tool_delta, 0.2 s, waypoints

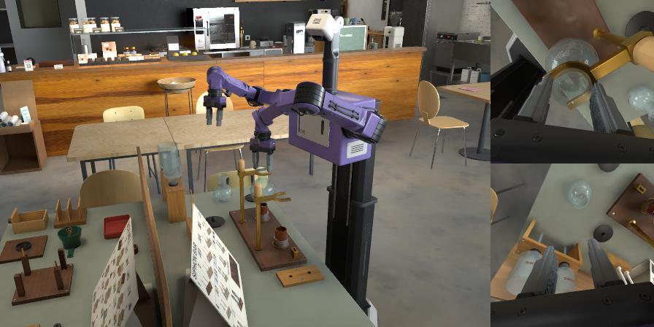R -153 531 1909, -7 99 -13, 86 0 -51, 42. L 59 653 1659, 0 100 -1, -88 0 48, 51. Base. Camera 917, -1 36 93, 100 2 0

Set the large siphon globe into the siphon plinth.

R500500500 L501502503500500500490 B500500500
